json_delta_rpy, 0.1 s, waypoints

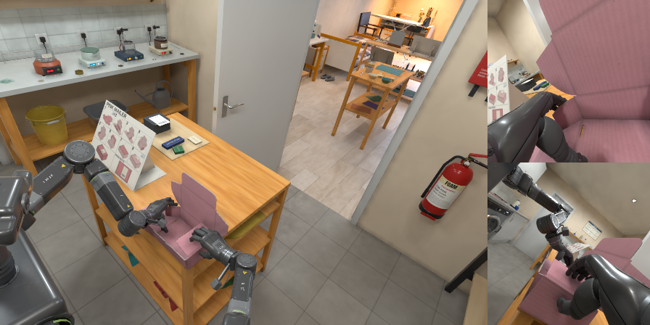R 510 -95 927, -2 65 -76, -2 76 65, 48, tips 16 19 124, 21 81 126, 4 83 125, -12 86 122, -27 87 110. L 539 118 887, 46 -4 -89, -76 -53 -37, 96, tips 15 12 122, 21 -107 124, 4 -107 125, -13 -107 122, -28 -104 102. Base. Camera 98 -566 1807, 63 49 -60, 67 -73 11

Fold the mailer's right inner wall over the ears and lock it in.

{"right": {"position": {"x": 1.4, "y": 3.8, "z": -10.4}, "rotation": {"roll": -14.3, "pitch": -0.5, "yaw": 1.5}, "grip": 0.56, "thumb": {"thumb_x": -1.0, "thumb_y": -8.0, "thumb_z": 1.0}, "index": {"index_x": 0.0, "index_y": -0.5, "index_z": -0.3}, "middle": {"middle_x": 0.0, "middle_y": -3.7, "middle_z": 0.7}, "ring": {"ring_x": 0.0, "ring_y": -5.9, "ring_z": 0.0}, "little": {"little_x": -1.0, "little_y": -4.8, "little_z": -1.0}}, "left": {"position": {"x": 1.9, "y": 0.1, "z": -8.5}, "rotation": {"roll": 0.4, "pitch": -0.9, "yaw": 0.4}, "grip": 0.92, "thumb": {"thumb_x": 2.8, "thumb_y": -3.9, "thumb_z": 1.2}, "index": {"index_x": -1.0, "index_y": -0.9, "index_z": -0.4}, "middle": {"middle_x": -0.1, "middle_y": 0.2, "middle_z": 0.0}, "ring": {"ring_x": 0.0, "ring_y": -0.2, "ring_z": -0.1}}, "base": {"forward": 0.0, "left": 0.1, "turn_left": 0.0}}
